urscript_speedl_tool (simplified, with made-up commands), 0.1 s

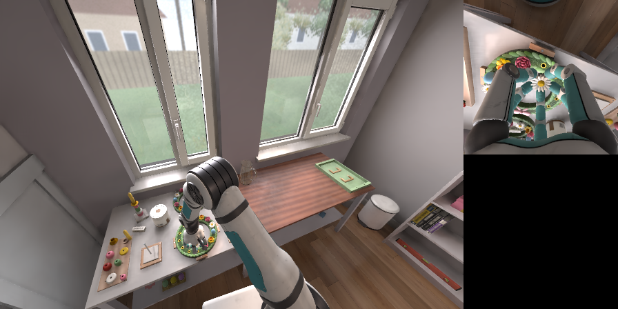R -187 870 403, 0 100 0, -98 0 19, 30, tips 0 -23 146, 23 -7 146, 14 19 146, -13 17 146, -21 -7 146. Camera 964, 0 57 82, 100 0 0

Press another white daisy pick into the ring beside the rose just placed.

speedl(in_tool([0.003, 0.009, 0.063, 0.00, 0.00, 0.00]), a=5)
rq_move(231)
set_thumb([0.000, -0.010, 0.010])
set_index([0.009, -0.011, 0.010])
set_middle([0.010, 0.010, 0.010])
set_ring([0.000, 0.010, 0.010])
set_little([-0.010, 0.000, 0.010])
